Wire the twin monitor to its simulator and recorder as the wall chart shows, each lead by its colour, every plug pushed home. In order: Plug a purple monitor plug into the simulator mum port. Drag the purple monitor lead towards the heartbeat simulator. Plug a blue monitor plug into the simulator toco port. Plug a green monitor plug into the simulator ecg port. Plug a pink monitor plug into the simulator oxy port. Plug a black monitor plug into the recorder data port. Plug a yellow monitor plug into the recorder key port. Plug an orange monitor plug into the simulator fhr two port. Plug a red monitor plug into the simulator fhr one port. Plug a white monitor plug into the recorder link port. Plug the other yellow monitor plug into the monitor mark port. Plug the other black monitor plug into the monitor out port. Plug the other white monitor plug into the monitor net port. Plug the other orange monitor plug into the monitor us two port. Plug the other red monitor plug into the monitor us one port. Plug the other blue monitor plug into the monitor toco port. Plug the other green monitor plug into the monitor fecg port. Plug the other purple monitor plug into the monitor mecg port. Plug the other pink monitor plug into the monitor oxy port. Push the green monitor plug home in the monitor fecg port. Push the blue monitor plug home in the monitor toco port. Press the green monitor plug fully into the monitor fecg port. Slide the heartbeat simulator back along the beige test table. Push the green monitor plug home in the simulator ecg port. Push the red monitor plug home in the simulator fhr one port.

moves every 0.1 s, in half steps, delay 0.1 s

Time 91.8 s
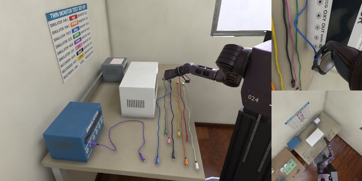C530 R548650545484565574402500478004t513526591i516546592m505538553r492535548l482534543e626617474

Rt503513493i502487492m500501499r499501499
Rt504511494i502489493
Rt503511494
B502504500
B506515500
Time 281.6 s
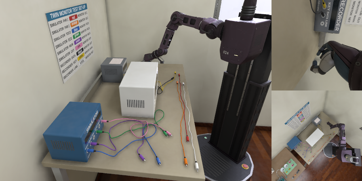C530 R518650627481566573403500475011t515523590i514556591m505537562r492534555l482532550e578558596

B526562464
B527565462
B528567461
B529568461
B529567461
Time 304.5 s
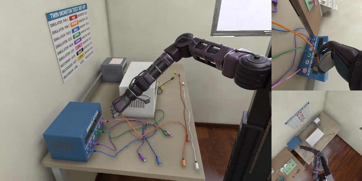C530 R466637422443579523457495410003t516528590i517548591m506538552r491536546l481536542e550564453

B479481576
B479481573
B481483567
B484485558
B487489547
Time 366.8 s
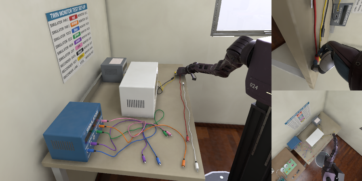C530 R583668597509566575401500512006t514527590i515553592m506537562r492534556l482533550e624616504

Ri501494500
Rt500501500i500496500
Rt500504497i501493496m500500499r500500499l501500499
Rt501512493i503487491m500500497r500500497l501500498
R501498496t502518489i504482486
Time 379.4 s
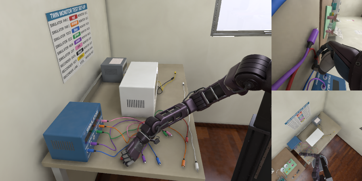C530 R479668388425565510486500401005t513526591i517548592m506538553r491537547l482536543e572625435

Rt500490500i499514500m500499504r500498503l500498502
Ri498514500m500498506r500499503l501497503
Rt501498500i498513500m500499506r500498505l500499503
R500498497i498507499m500500505r500499503l500500502
R500480497i498503499l500500501
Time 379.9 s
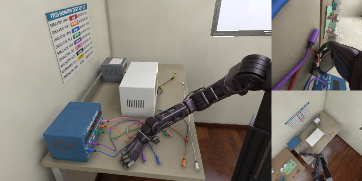C530 R479668388425565511486500401020t514518591i514564591m506537560r492534551l482534546e572625435

R501460498t500505499i499495499r500500503l501499503
R501444498t501512496i502486496m500500499r500500501l501500501
R500436497t500499500i500497501m499500501r500500503l500500503
R500442497t500501500i500498501e492488511
R500456497501502498500t499494502i499503503m500500502e491488509
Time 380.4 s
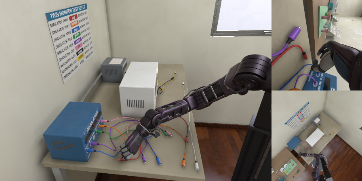C530 R479655387425565511486500401012t514523589i514558591m505537562r492534555l482533549e572624437

R500476497i500501501
Rt500497501
hold
hold
R503514500500494500500t500502499i500498499
R503530500499488502500t501507498i501493498m500500498r500500499l501500499
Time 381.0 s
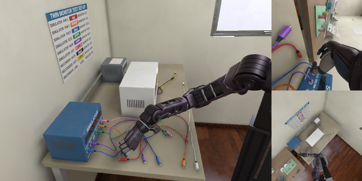C530 R479652387426566511486500401015t514520591i514559592m505537563r492534555l482533550e571622438

R503544500499484502500t500503499i500497499m500500499r500499500l501500500
R504550501500484500500t501507498i501494498m500500498r500500498l500500499
R503548502500488500500t500499500i500499500m500500501r500500501l500500501e481478513
R502542501t500497501i500502501e484486506
R501534498500498500500i499504502e491496499
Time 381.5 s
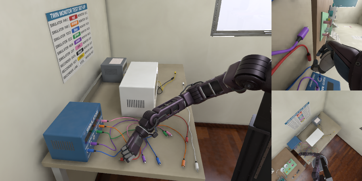C530 R480664388424565502497500400007t515526589i515553590m505537561r492534555l482533550e568618441

R502524497t500498501
R502514497
hold
hold
Rt500504500i500495500
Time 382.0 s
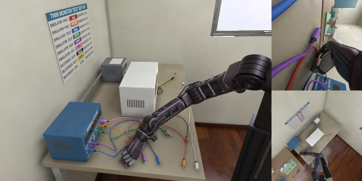C530 R480668388424565501498500400011t514523590i514557592m505537562r492534556l482533550e567618440

Ri501495500
Rt501504500i501495500
Ri501495500
Ri500495500
R501500498t500502500i500495500
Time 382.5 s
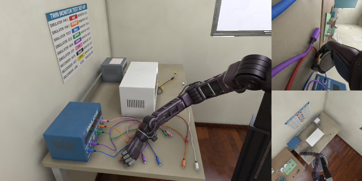C530 R480668388424565501498500400004t515527590i515550592m505537562r492534556l482533550e567618440

Rt500501499i500497498l500500499
Rt501509495i502490493m500500498r500500498l500500498
Rt502517490i504484488m500500497
Rt502514493i503487492r500500497l501500498
R501496498t501508496i502492495m500500497l501501498
R501482498t501507497i502493496r500500498
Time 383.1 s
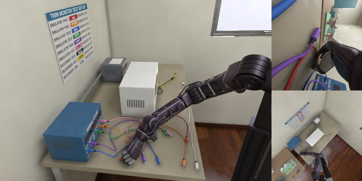C530 R480668388424565501498500400003t515528590i515549591m506537559r492534553l482533548e567618441

R500462497m500500497r500500498l500500498
R501442498t501508497i501491496r500500498l500500498
R500430500
R491424509t501509496m500500498r500500498l500500498
R475430521498504499500
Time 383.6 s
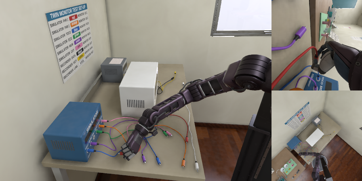C530 R480656388424565501498500400003t515527590i516549592m506537556r492534550l482534545e568615444

R452462547497508498500e471466514
R430494571494512498500i501491495m500501498r500501498l500501499
R423510578494512498500
R429514570496512499500t501510495i501490494l500501499
R438522549498508499500t502513494i502488493r500501499
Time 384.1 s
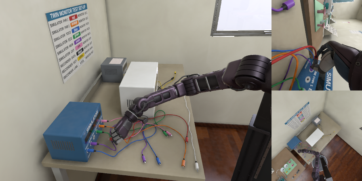C530 R464650403426567504490496401003t515528590i516549592m506538553r492535548l482535543e559610443

R449530530500506500500t502515492i503486491
R461530514t502517491i503484490
R472524505t502518489i504483488r499501500
R487512501t503520488i505481486
R498504499t502516491i503484489m500500499r500501499
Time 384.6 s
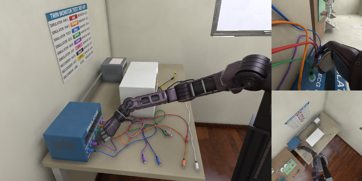C530 R453657410426567506487495401003t515528590i516549592m506538553r491536547l482535543e551613434

Rt501511494i502489493r500501499l500501499
Rt501509495i502491494
hold
Rt501509496l500499500
hold
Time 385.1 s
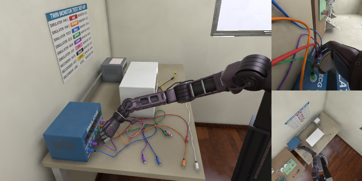C530 R453657410426567507486495401003t515528590i516549592m506538552r491537546l481536542e551613434

R497498500500498503500
R489496505501494506500
R485496504501494506500i502490495
R487498498500496503500
R492500494
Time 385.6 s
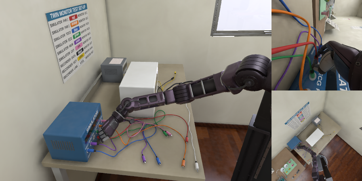C530 R451657410424565505490495401003t515528590i517548592m506538552r491537546l481535542e549614432

R492498494
R492498497
R493498500
R492498501t501512495i500488493
R490498503t501514493i500486491
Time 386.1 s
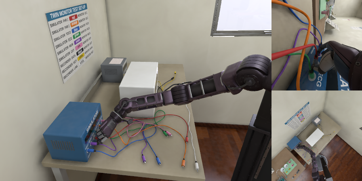C530 R449657410424565504490495401003t515528590i518548592m506538552r491537546l481535542e547613430

R490498503t501516492i501484489
Rt502518490i503483488
Rt502520488i503481486
hold
hold
